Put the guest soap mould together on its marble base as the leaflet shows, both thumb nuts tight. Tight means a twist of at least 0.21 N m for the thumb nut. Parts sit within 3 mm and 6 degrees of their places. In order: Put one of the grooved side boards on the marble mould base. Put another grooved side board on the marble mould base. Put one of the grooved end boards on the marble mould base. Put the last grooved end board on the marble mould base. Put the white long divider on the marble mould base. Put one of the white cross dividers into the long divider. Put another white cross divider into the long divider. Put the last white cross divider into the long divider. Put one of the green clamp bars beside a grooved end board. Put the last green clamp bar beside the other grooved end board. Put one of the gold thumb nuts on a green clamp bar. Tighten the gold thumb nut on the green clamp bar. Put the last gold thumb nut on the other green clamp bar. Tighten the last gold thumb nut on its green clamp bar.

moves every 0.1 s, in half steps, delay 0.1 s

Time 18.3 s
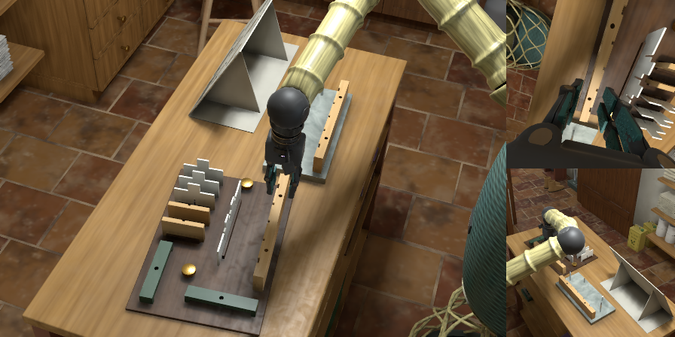C545 R522819546501600501403500523037e587723639

R477558458
R489550483
R497536496
R500518500
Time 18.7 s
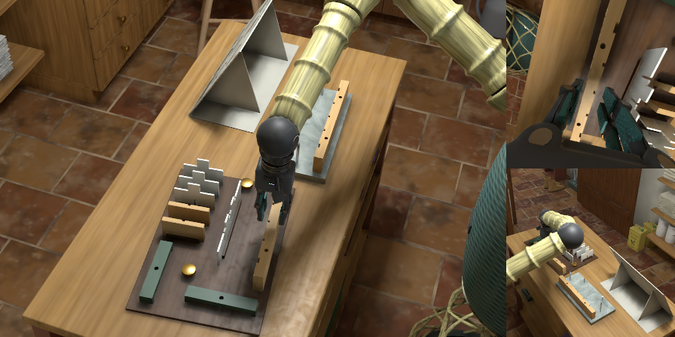C545 R520829540500600501403500523037e581726634

hold
hold
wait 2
R501512503
R501524503500498500500
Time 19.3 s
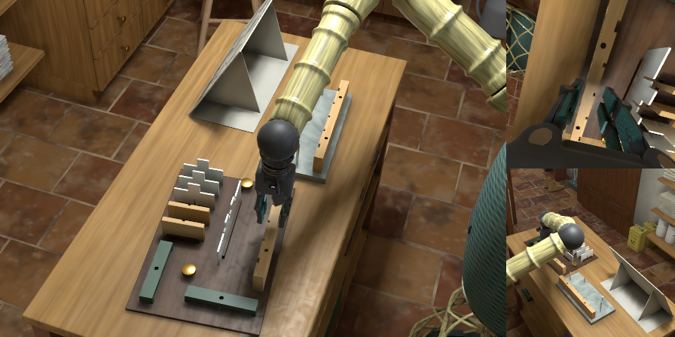C545 R520830540500600500403500522037e580728634

R502530501
R500530500
R500524500
R500516500
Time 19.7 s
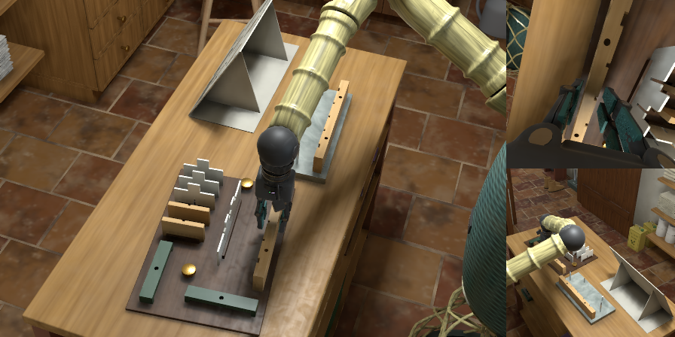C545 R520837540500600500402500522037e578731634

R501508498
hold
hold
hold
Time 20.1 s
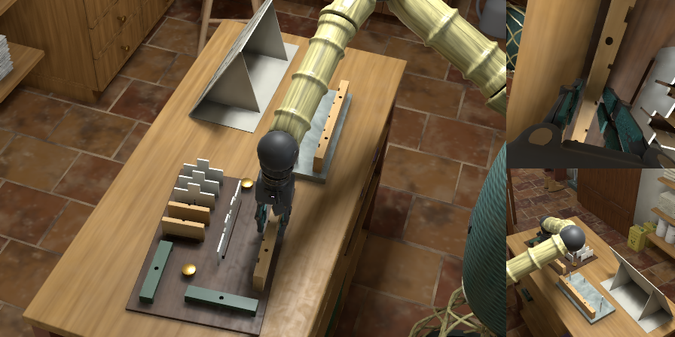C545 R520838540500600500402500522037e578731634

R500500500500500500474
hold
hold
hold
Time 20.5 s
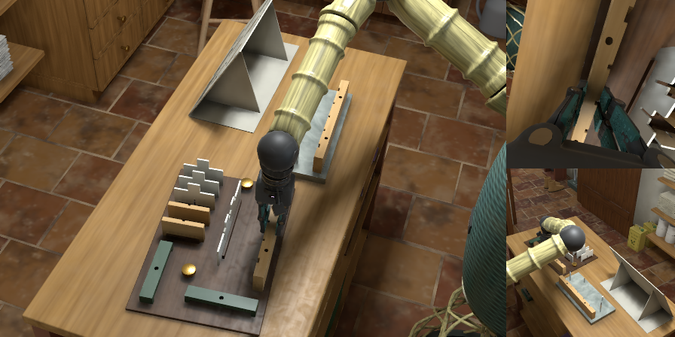C545 R520838540500600500402500522023e578731634

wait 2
R500476500
R500448500
R501412498
R502390501500504500500
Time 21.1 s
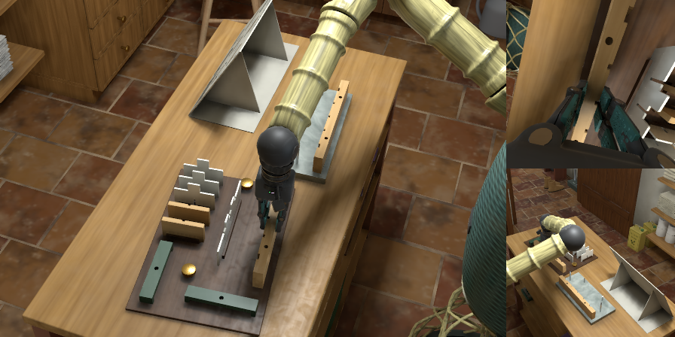C545 R520831540500600500402500522023e581727635

R514392517500520500500
R527410535500540500500
R537440549498554499500
R539464558498562499500
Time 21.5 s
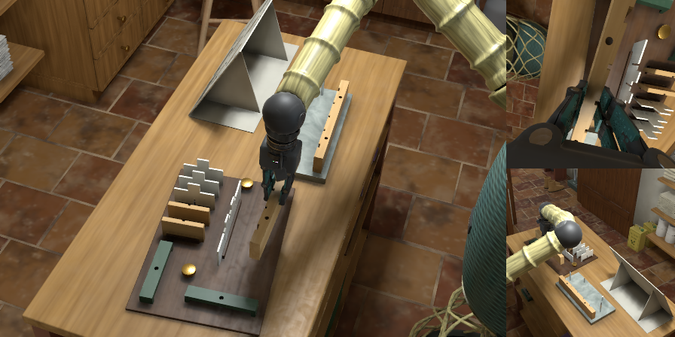C545 R523812544499600500407499536023e590718638

R539480562501566498500
R537486563501566498500
R535490566501568498500
R532492567500566500500
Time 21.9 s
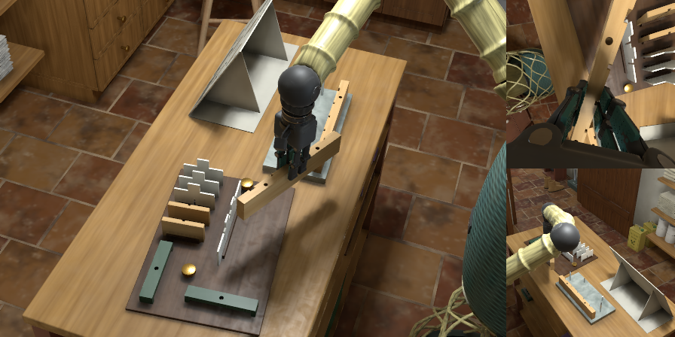C545 R531806559500600500440500580023e607709647

R528494567500566500500
R528496567501566498500
R522496569501566498500
R519498569500566500500
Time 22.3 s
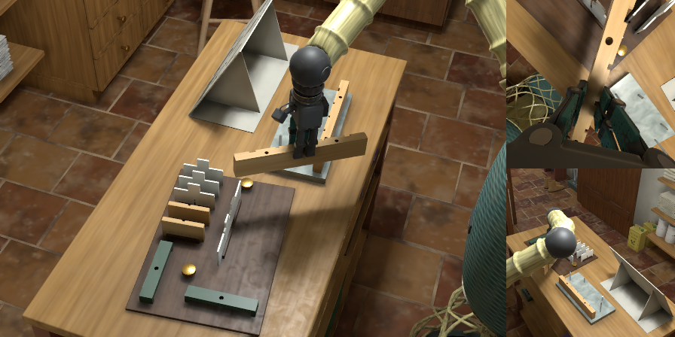C545 R537806574500600500487500599023e620706653

R516498572500566500500
R514498571501566498500
R510498571501566498500
R507498572500566500500
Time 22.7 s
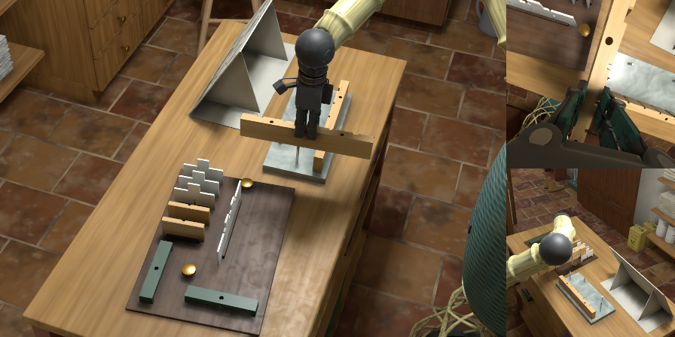C545 R540806588501600499531500595023e629704657

R502498572500564500500
R500498572500564500500
R495498572501566498500
R493500571501568498500
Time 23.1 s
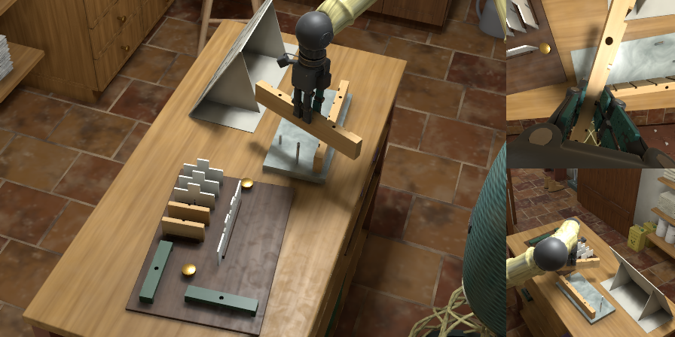C545 R541806604500600499573501569023e638703659

R492502570502566501500
R487504570502564501500
R485506569500564500500
R481510569500566500500
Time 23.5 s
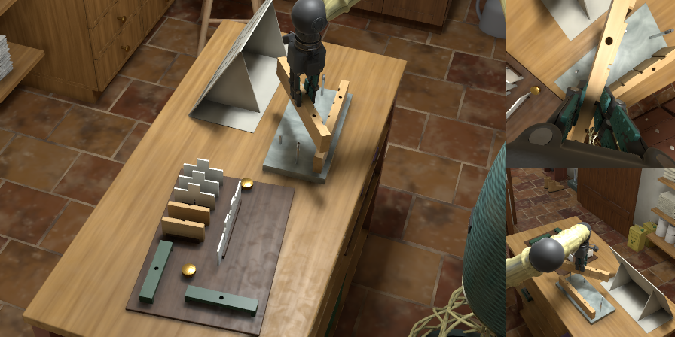C545 R538807620500600498597500524023e642701659

R479520568501566498500
R480532562503558499500
R486552538502536501500
R496564512
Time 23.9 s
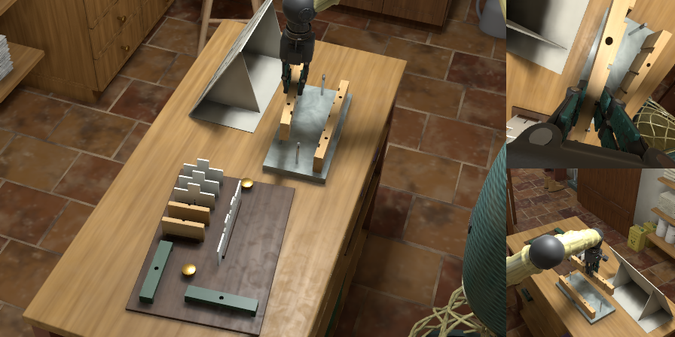C545 R533813636500600499596500473023e638700657

R502558501
R501538498500500500500
R500516496
hold
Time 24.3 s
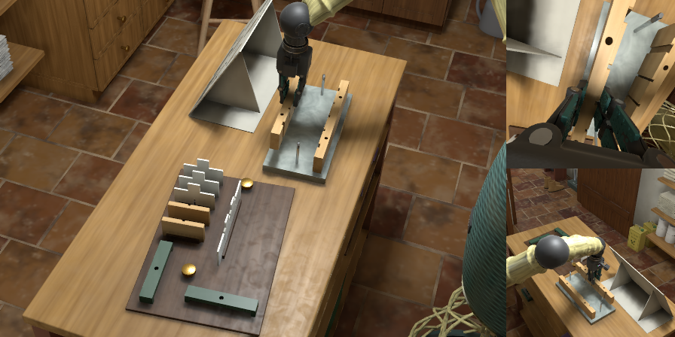C545 R533823637500600499595500470023e634703658

hold
hold
R501498498
R501502498
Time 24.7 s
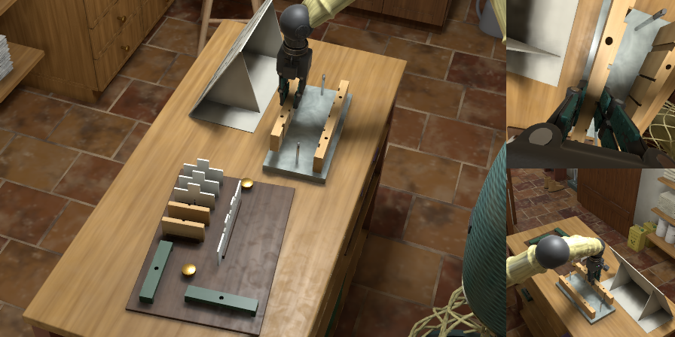C545 R533824636500600499595500470023e634703658

R501508498
R501510498499500502500
R500510500
R500508500
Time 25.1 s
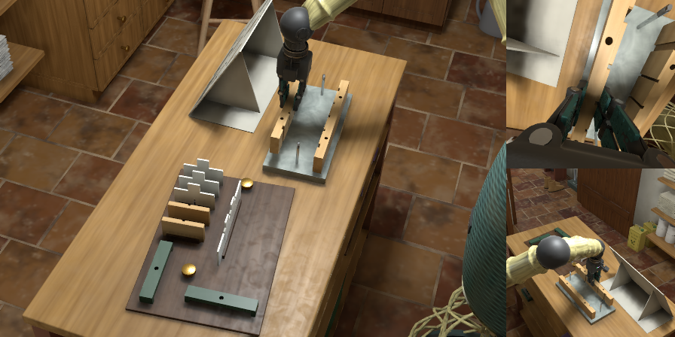C545 R533826636499600498595500470023e634704658

R501508498
R501508498
R501510498
R501510498
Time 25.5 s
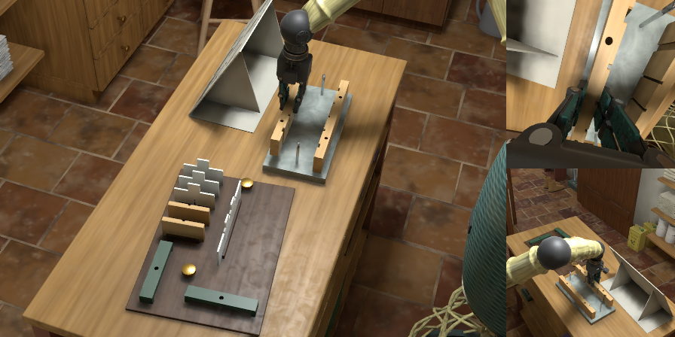C545 R533828636499600498595500470023e633705659

R501510498
R500510500
R500508500
R500508500
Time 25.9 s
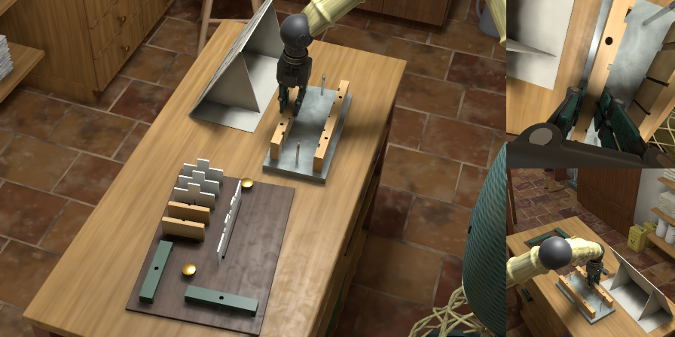C545 R533831636499600498595500470023e632706659

R501508498
R501510498
R501510498
R501510498
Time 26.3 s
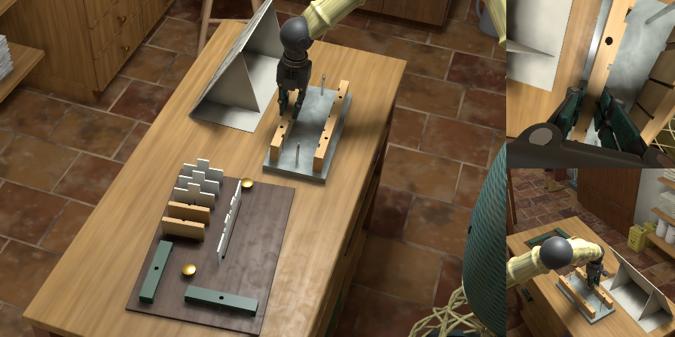C545 R534833636499600499595500470023e630706659

R500512500
R500512500
R500498500500500500500
hold
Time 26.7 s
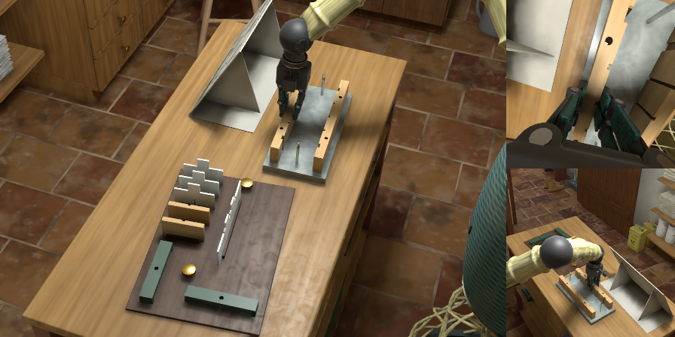C545 R533834636499600499596500471023e629706659

hold
hold
hold
hold
R500500500497500501510
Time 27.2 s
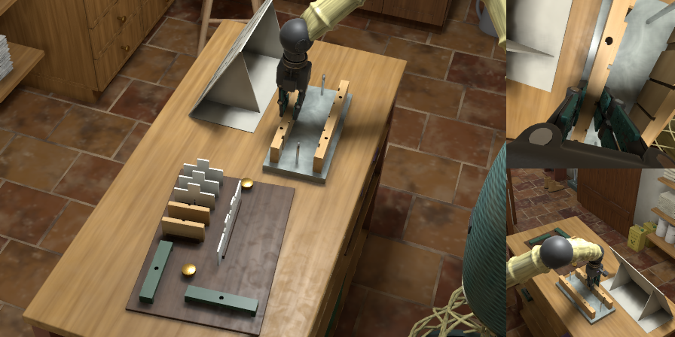C545 R533834636499600499596500471023e630706659

R500500500497500501508
hold
hold
hold
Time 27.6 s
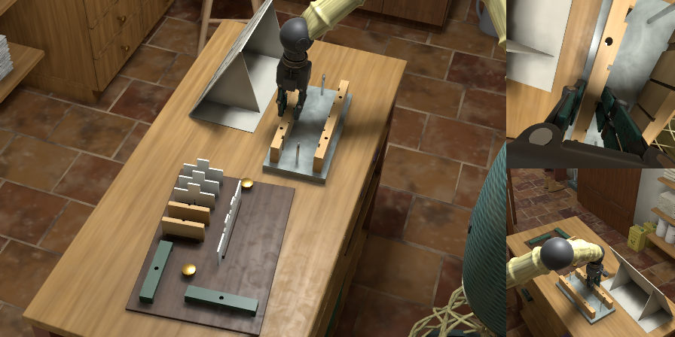C545 R533834637499600498596500471031e630707659

hold
hold
R501476498
R500450496
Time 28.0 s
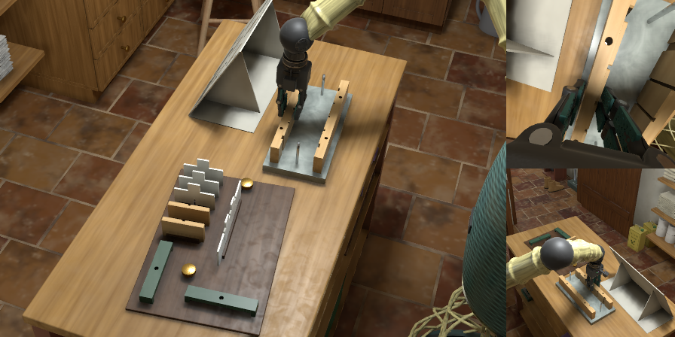C545 R533832637499600498596500471031e631706659

R499426481500494500500
R496416461501484498495
R489434428503470499500
R480462398502456501500
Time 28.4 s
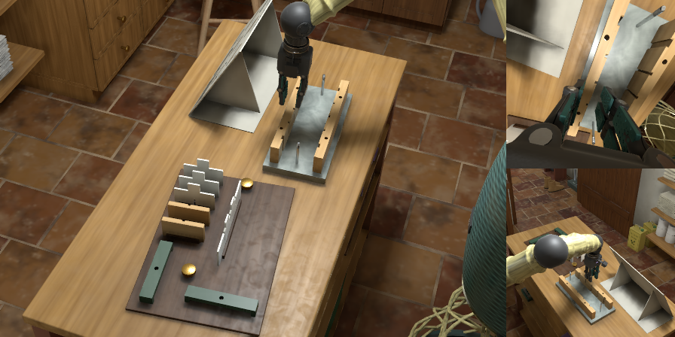C545 R533818631499600498598500479026e635702657

R468482385501448498500
R460490383501448498500
R451496388500448500500
R443498390500448500500
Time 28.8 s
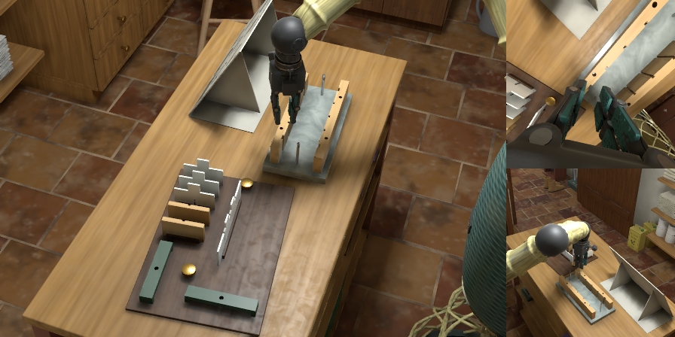C545 R526814606500600500599500516026e626699650

R434500394500448500500
R429502400499448502500
R421502406499448502500
R416500412499448502500
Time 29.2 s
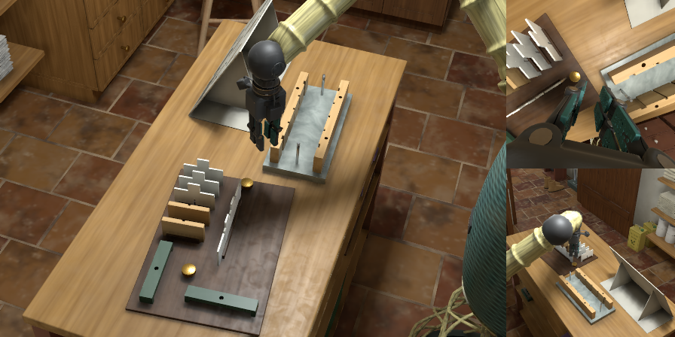C545 R513814584501600500585499552026e608702640

R409502415499446502500
R407504420499448502500
R403508427499448502500
R401512431499448502500
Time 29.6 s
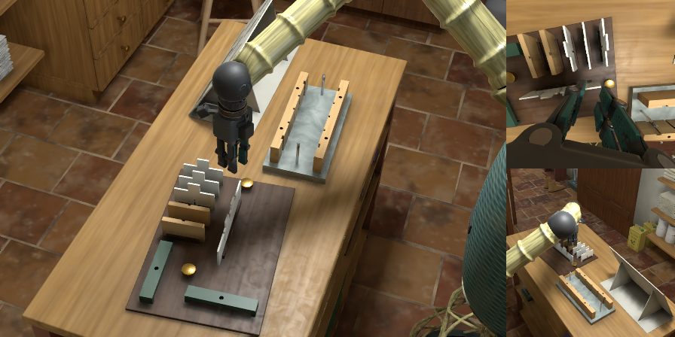C545 R493814566501600500558499581026e589711629

R402524438501450503500
R409536446501456503500
R435550465499470502500
R466560484499484502500
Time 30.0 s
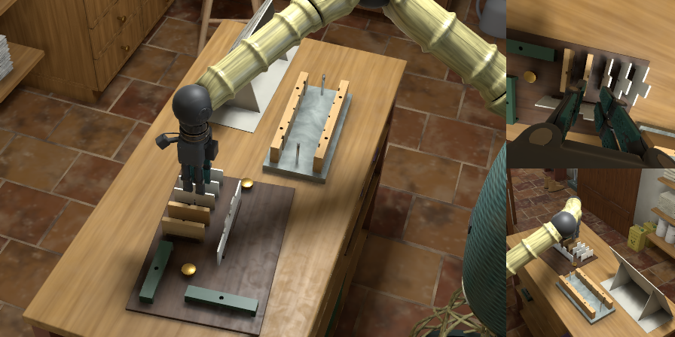C545 R473822552501600500525500597026e569727615

R487552495
R496538498501498503500
R500520500
hold
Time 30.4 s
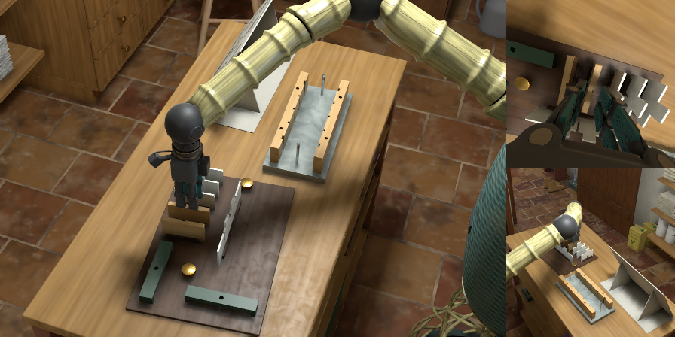C545 R471830551500600500522500598026e566732614

hold
R500498500
R498500499
R496510498
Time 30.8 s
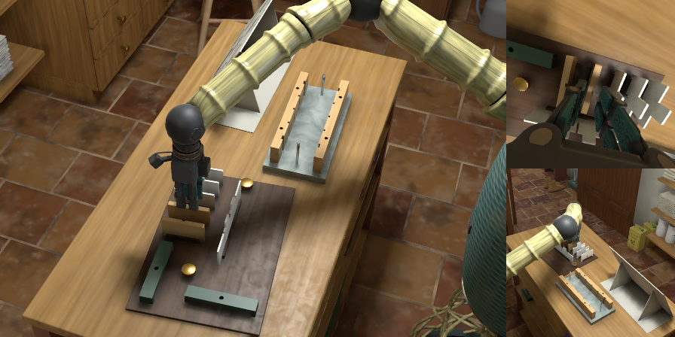C545 R471830551500600500522500598026e566732614

R496522500
R496530500
R498532499
R500526500
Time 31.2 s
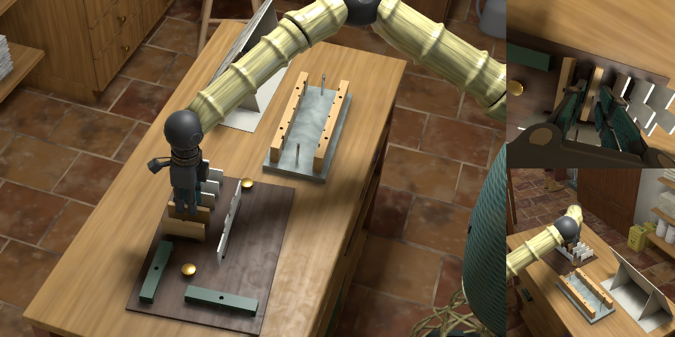C545 R470836551500600500522500598026e564735613

R502518501
R502510501
hold
hold
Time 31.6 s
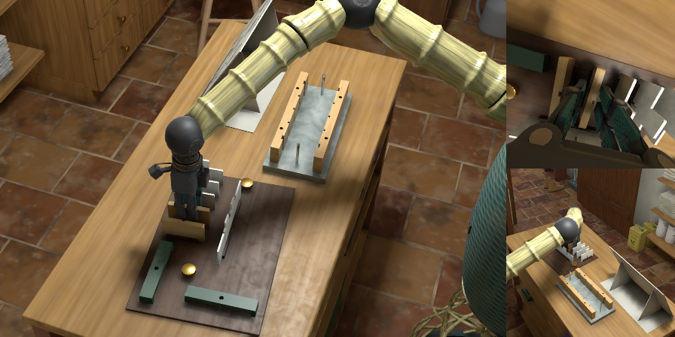C545 R470839551500600500522500597026e564736614

hold
R500498500500500500474
hold
hold
hold
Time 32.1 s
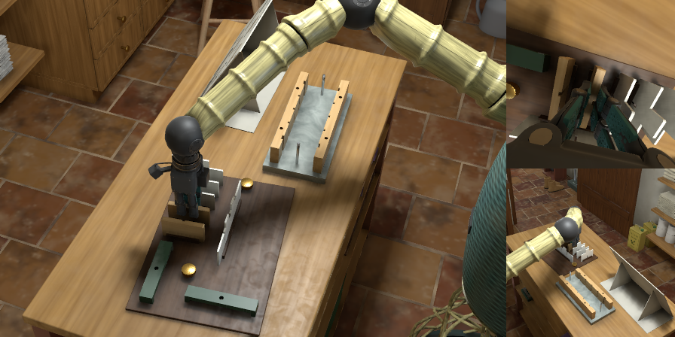C545 R470839551500600500522500597012e564736614

hold
hold
R500478500
R500450500
R501416498
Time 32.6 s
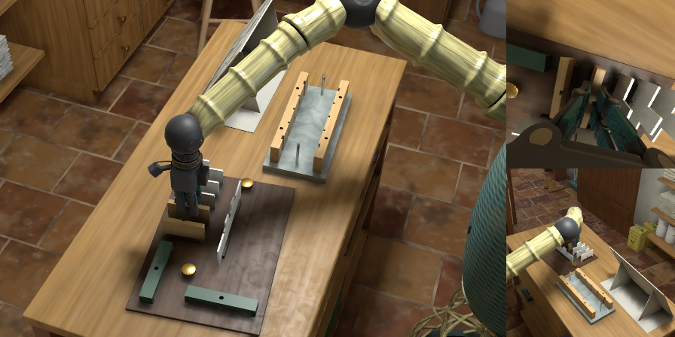C545 R470834551500600500522500597011e565734614

R503396499
R515390510
R534404525
R560430546500502500500e560444548
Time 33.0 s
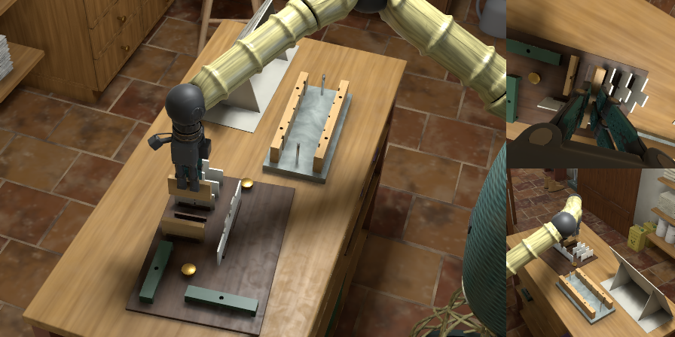C545 R473814553500600500522500597011e570726615

R582458562e573450567
R595478569499504497500
R599490574499504497500
R597496573
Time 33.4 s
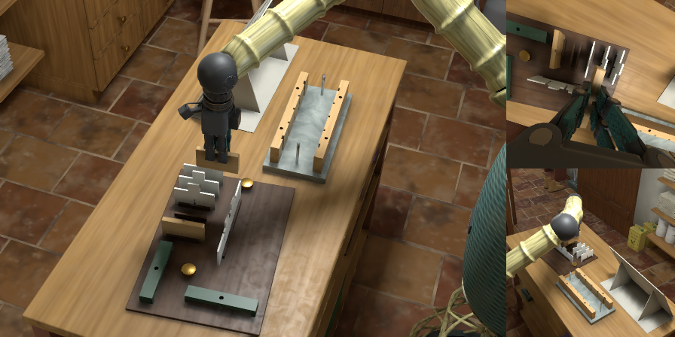C545 R493806569499600500525500597011e589714633

R597498573499504497500
R597502573
R597504573501504498500
R597506573501504498500
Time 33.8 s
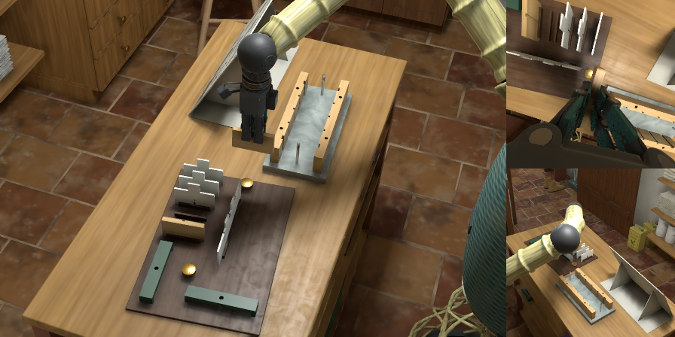C545 R513806585499600500527500596011e609711650

R598508571
R595514569501502498500
R586522564501504498500
R565538548
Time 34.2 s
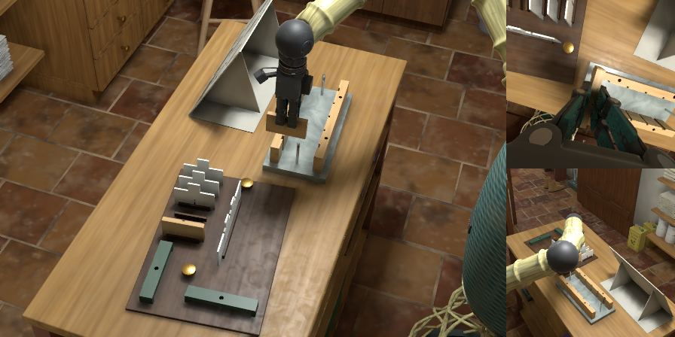C545 R531808598499600500529501596011e624712661

R540548531
R517546514
R505534503
R501516498
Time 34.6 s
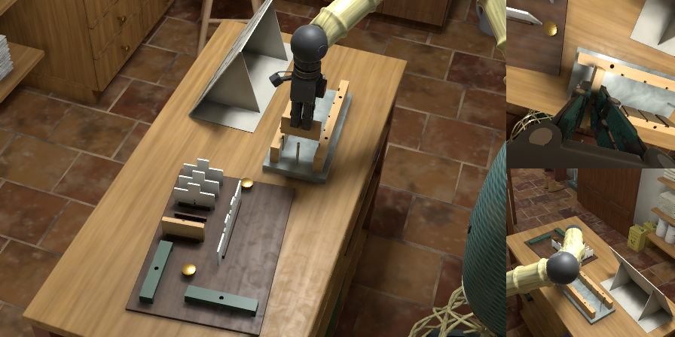C545 R538817605500600500530500595011e632717668

R501504498
hold
hold
hold
R501504498
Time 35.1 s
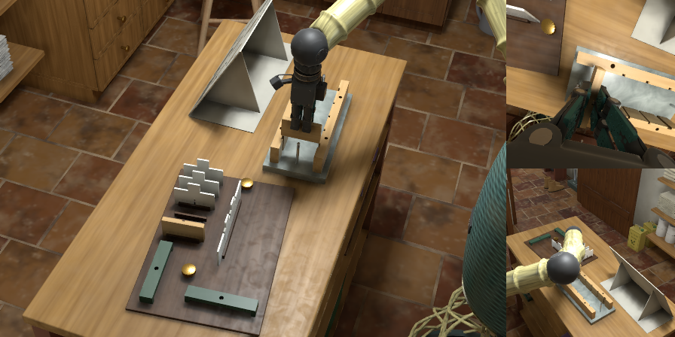C545 R539818605500600500530500595011e632717668

R503508499
R503512499
R501512498
R501510498
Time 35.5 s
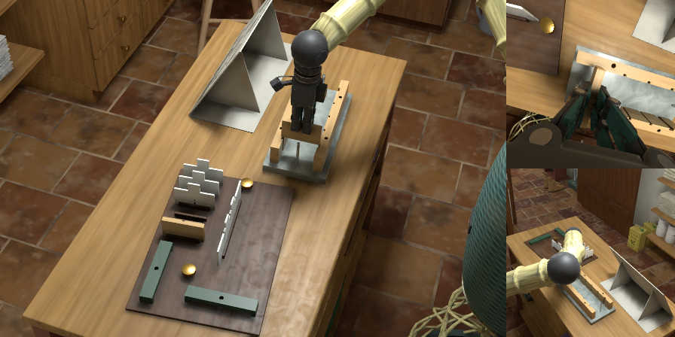C545 R539820604500600500530500595011e631718668

R501510498
R500510500
R500512500
R500510500
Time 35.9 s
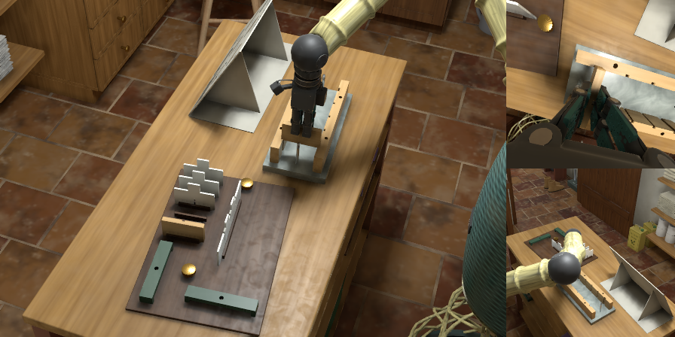C545 R539822604500600500530500595011e630718668

R501510498
R501510498
R500512500
R500512500
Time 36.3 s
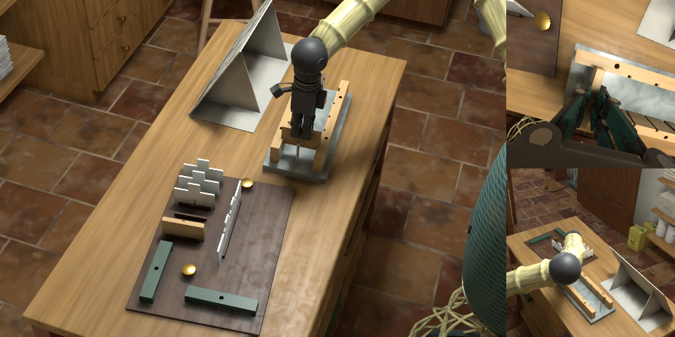C545 R539825604500600500530500595011e630719668

R501510498
R501510498
R500510500
R498510499
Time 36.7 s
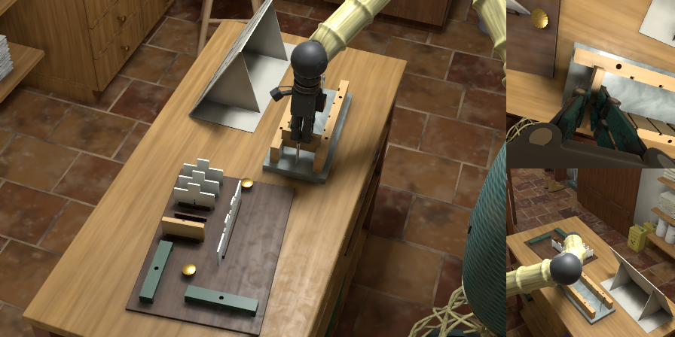C545 R539827604500600500530500595011e629720668

R498510499
R500510500
R501510498
R501510498
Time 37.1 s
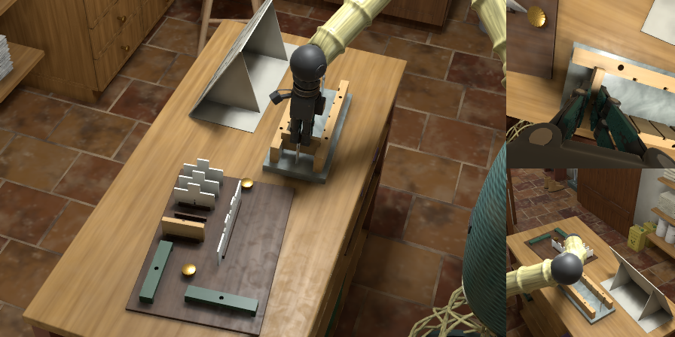C545 R539830604500600500530500595011e628721668

R500512500
R500512500
R500512500
R500510500
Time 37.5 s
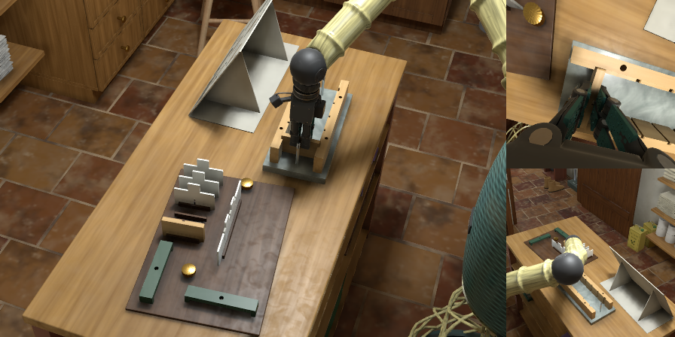C545 R539832604500600500530500595011e626722668

R500510500
R501510498
R501510498
R500510500
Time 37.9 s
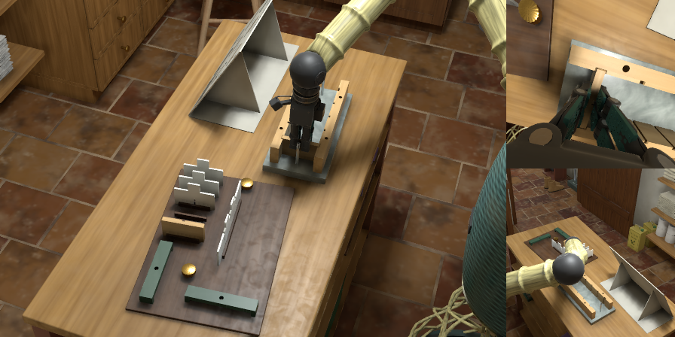C545 R539835604500600500530500595011e625722668

hold
R500500500
hold
hold
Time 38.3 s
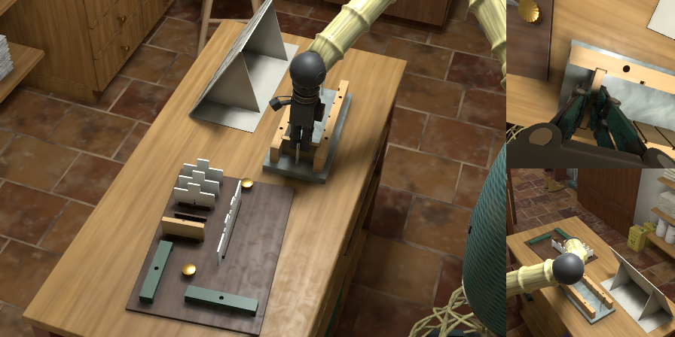C545 R539835604500600500530500595011e625722668

hold
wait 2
R501500498500500500510
R501500498500500500509
hold
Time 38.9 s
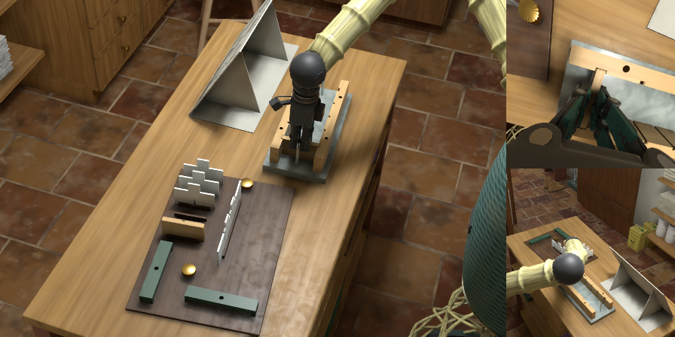C545 R539835604500600500530500595012e626722668

hold
hold
hold
R500476500
R498450499
